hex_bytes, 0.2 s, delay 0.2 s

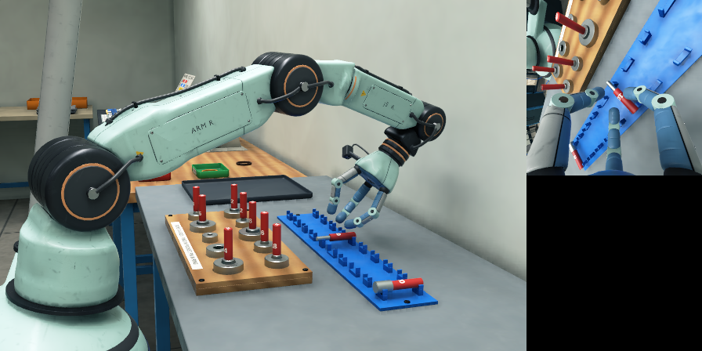R 158 326 1168, -64 74 -19, 71 67 21, 32, tips 0 -24 146, 20 12 147, -21 12 147. Base. Camera 380, 0 20 98, 100 0 0

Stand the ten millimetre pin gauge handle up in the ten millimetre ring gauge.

800800800800800800C66800800800800800800800800800800800800
